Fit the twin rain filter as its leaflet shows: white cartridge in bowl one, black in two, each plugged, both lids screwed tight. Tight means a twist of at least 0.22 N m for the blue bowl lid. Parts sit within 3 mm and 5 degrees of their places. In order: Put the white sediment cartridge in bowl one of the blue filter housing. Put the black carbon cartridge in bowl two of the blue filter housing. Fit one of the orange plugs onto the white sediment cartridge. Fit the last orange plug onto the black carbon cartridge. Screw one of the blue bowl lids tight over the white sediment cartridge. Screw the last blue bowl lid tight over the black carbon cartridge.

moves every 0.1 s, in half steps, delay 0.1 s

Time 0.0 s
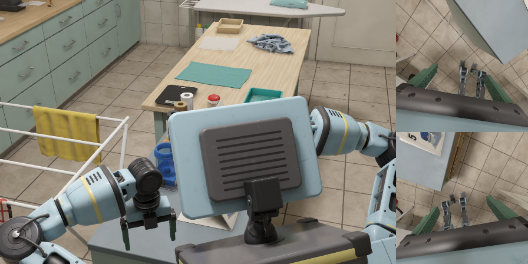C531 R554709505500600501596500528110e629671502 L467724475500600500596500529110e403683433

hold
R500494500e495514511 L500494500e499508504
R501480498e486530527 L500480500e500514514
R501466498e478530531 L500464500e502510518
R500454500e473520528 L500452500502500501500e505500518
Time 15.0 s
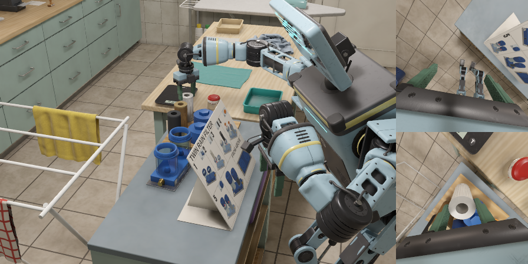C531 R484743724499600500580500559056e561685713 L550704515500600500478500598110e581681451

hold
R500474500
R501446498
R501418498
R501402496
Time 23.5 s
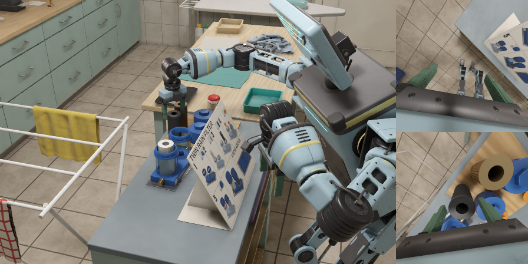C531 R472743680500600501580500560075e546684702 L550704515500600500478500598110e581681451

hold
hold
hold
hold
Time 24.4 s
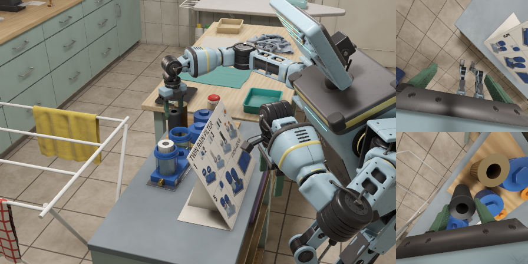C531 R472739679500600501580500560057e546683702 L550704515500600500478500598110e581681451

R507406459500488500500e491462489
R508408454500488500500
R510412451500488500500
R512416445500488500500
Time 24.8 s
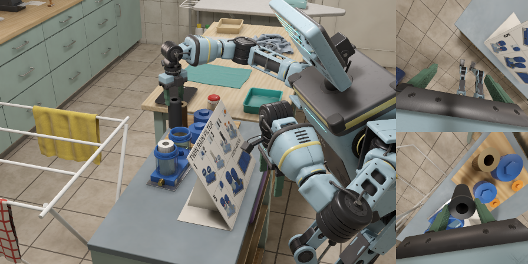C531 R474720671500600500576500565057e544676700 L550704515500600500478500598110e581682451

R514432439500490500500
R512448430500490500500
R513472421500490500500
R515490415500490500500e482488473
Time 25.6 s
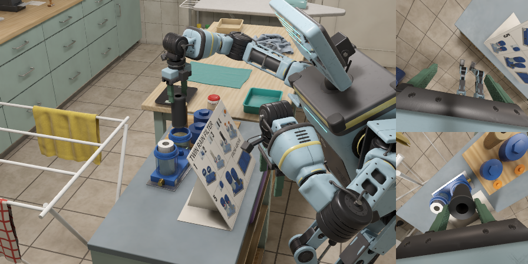C531 R479704642500600500567500575057e537668689 L550704515500600500478500598110e581681451

R501498496
hold
hold
hold
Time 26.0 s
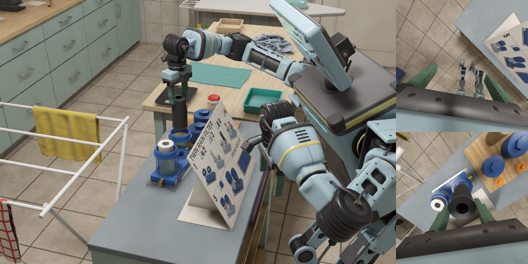C531 R479704640500600500566500575057e537668688 L550704515500600500478500598110e581681451

hold
R500522500
R500546500
R500566500
R499574502
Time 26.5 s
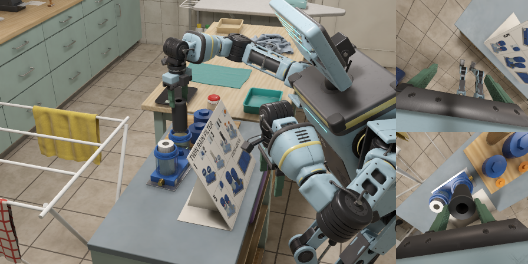C531 R479707639500600500566500575057e537670689 L550704515500600500478500598110e581681451

R499578502
R500576500
R500564500502500501500
R500550500e500512503
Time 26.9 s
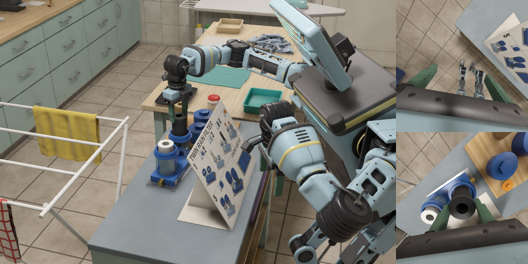C531 R479725640500600500566500575057e537677691 L550704515500600500478500598110e581681451

R500538500
R500530500
R500524500
R500516500
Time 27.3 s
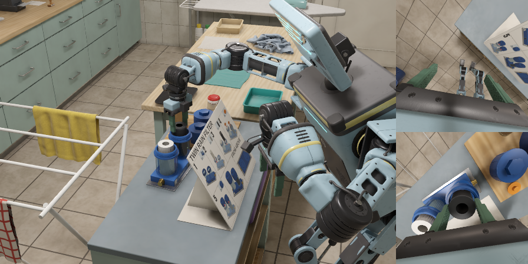C531 R480735640500600500566500575057e537680691 L550704515500600500478500598110e581681451

R500506500
R500504500
hold
hold
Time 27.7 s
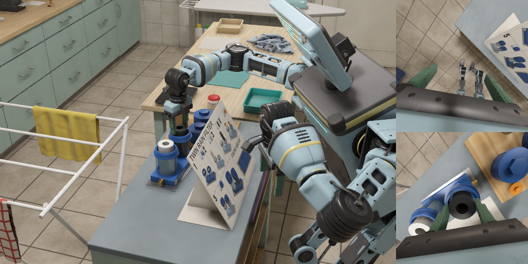C531 R480737639499600500566500575057e537680691 L550704515500600500478500598110e581681451

R499502502500500500510
R499500502500500500516
hold
R500494500
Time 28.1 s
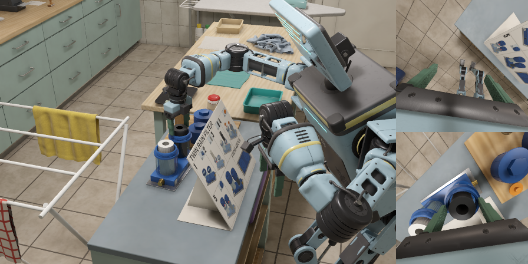C531 R479737640499600500566500575073e537680691 L550704515500600500478500598110e581681451

R503478507
R507460517
R516462543498496499500
R527474570498492499492
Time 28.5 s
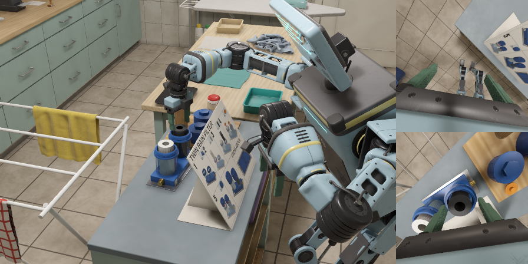C531 R480731642499600500566500575073e538679693 L550704515500600500478500598110e581681451

R543486586500488500500
R559496587500484500489
R577502575500484500500
R590504563501484498493
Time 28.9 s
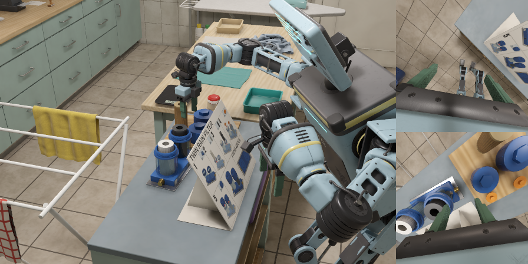C531 R491729660499600500558501581058e550680705 L550704515500600500478500598110e581681451

R597510550501484498500
R597524539500484497494
R587548526500486497500
R570570515500486500493
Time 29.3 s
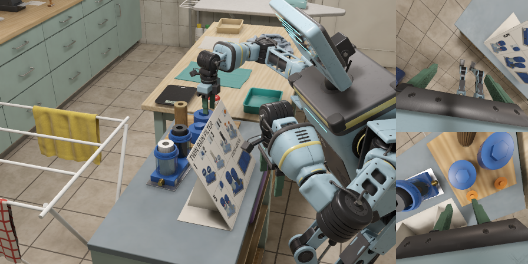C531 R511732670499600500548500588045e569684717 L550704515500600500478500598110e581681451

R554590506500486500500
R538598502501486498500
R523590499501488498500
R510572500
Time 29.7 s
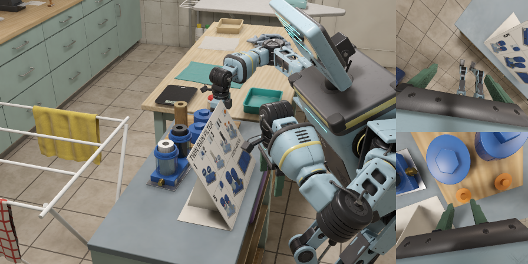C531 R522751671500600500539500592038e579687722 L550704515500600500478500598110e581681451

R504544501
R502518501
hold
hold
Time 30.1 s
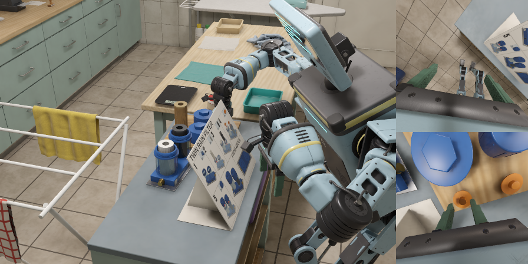C531 R523759671500600500537500593038e579688721 L550704515500600500478500598110e581681451

R500500500
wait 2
R502516501
R503532502
R502534501
R500526500
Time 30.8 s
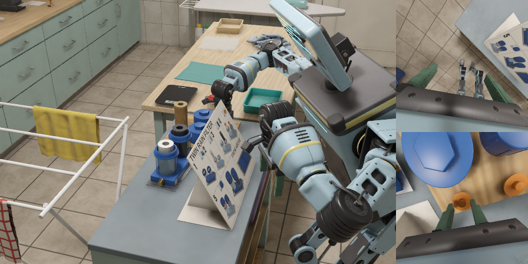C531 R523762671500600500537500593038e579688721 L550704515500600500478500598110e581681451

R500514500
hold
hold
R500500500500498500469
hold
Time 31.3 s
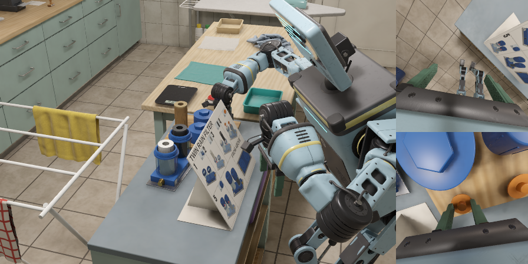C531 R523766671500600500537500593038e578689721 L550704515500600500478500598110e581681451

R500500500500500500500
hold
hold
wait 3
R500476500
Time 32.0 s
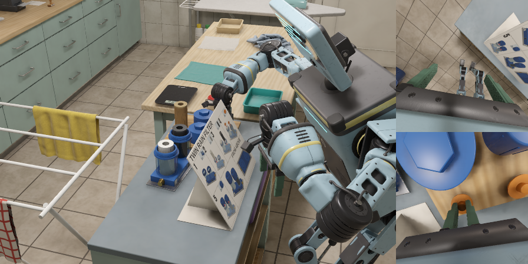C531 R523766671500600500537500593018e578689721 L550704515500600500478500598110e581681451

R498450499
R495424497
R488408496
R479400495
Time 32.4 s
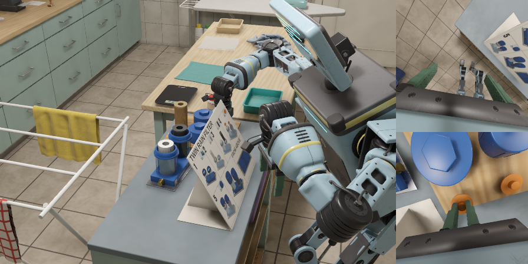C531 R523756671499600500537500593018e580688722 L550704515500600500478500598110e581681451

R470402491498500499500
R453414487
R438424481
R429438470e424484466
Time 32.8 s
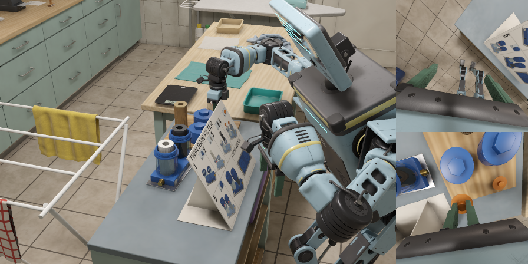C531 R516736670500600500537501593018e575686720 L550704515500600500478500598110e581681451

R425452457e419478458
R429468438
R437480422
R443490414
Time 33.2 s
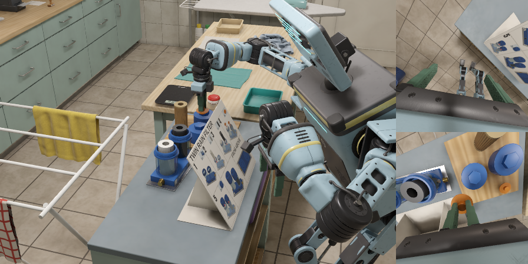C531 R502726663500600500537500593018e557682711 L550704515500600500478500598110e581681451

R447498412
R447500412
R447500412
R447500412e441486420
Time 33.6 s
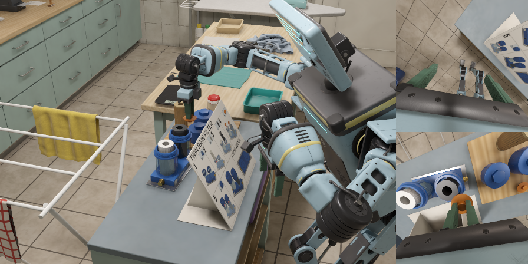C531 R490724644500600500537500593018e541680697 L550704515500600500478500598110e581681451

R445500411
R444498412
R447500415
R454500426
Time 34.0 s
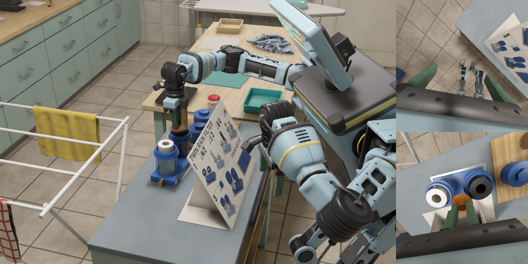C531 R477724623501600500537500593018e529678678 L550704515500600500478500598110e581681451

R465500446
R478500468
R491500489
R497500498
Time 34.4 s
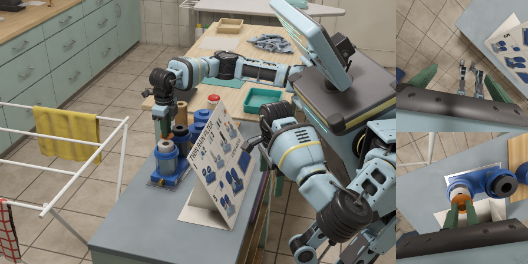C531 R469724610500600500537500593018e524678664 L550704515500600500478500598110e581681451

hold
hold
hold
hold
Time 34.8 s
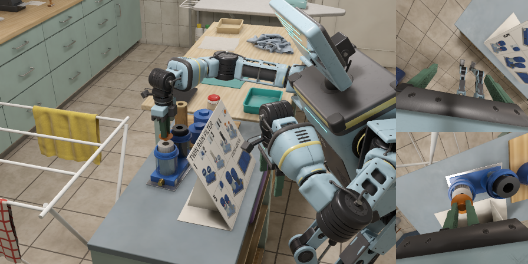C531 R468724610500600500537500593018e524678663 L550704515500600500478500598110e581681451

R499516502
R499530502
R499532502
R497524500
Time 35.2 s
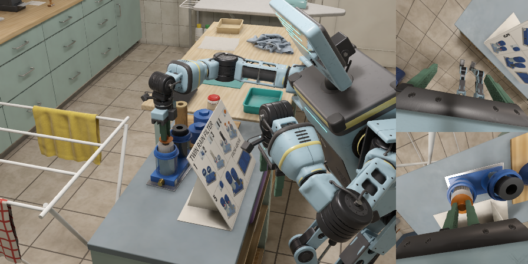C531 R468728610500600500537500593018e523679664 L550704515500600500478500598110e581681451

R500522500502500501500
R500520500
hold
R500506500
